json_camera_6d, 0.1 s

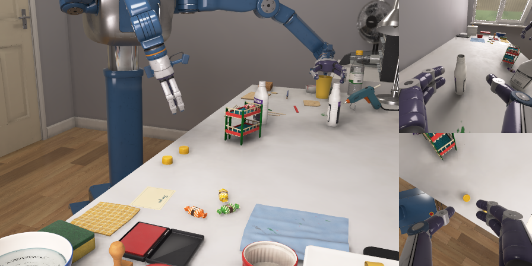R -70 -80 1232, 31 88 36, 23 30 -92, 40, tips 0 -29 146, 12 28 147, -12 28 146. L 495 -212 1633, -15 55 -82, -99 -6 14, 77, tips 0 48 145, 12 -46 147, -12 -46 147. Camera 444, 2 -95 -30
{"right": {"position": [-0.070, -0.080, 1.232], "rotation": [0.923, -0.367, 0.113, 0.234, 0.302, -0.924], "gripper": 0.040, "thumb": [0.000, -0.029, 0.146], "index": [0.012, 0.028, 0.147], "middle": [-0.012, 0.028, 0.146]}, "left": {"position": [0.495, -0.212, 1.633], "rotation": [-0.024, -0.830, -0.557, -0.988, -0.063, 0.137], "gripper": 0.077, "thumb": [0.000, 0.048, 0.145], "index": [0.012, -0.046, 0.147], "middle": [-0.012, -0.046, 0.147]}}

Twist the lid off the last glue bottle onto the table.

{"right": {"position": [-0.070, -0.080, 1.230], "rotation": [0.923, -0.367, 0.113, 0.235, 0.306, -0.923], "gripper": 0.040, "thumb": [0.000, -0.030, 0.145], "index": [0.012, 0.028, 0.147], "middle": [-0.012, 0.028, 0.146]}, "left": {"position": [0.495, -0.231, 1.634], "rotation": [-0.037, -0.832, -0.554, -0.979, -0.081, 0.188], "gripper": 0.077, "thumb": [0.000, 0.048, 0.145], "index": [0.012, -0.047, 0.147], "middle": [-0.012, -0.047, 0.147]}}
